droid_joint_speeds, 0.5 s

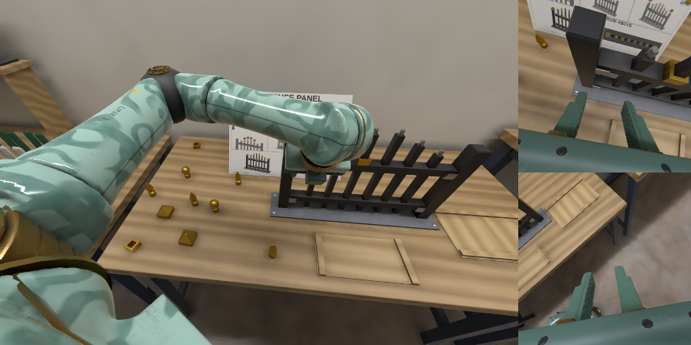R joints 127 96 -74 120 138 -122 -113, 408 -462 394, 50 0 -86, 0 -100 0, 28. L joints 104 33 -90 119 110 -131 -19, 521 156 225, 46 26 -85, 51 -86 1, 47. Torso joints 234. Base. Head 35 44. Camera 179 48 552, 59 42 -69, 58 -82 0

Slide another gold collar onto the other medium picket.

[0.00, 0.00, 0.00, 0.00, 0.00, 0.00, 0.00, 0.74, -0.19, 0.73, -0.06, 0.60, -0.38, 0.09, -0.11, 0.58, 0.000, 0.000, 0.000, 0.000, 0.00, 0.00]
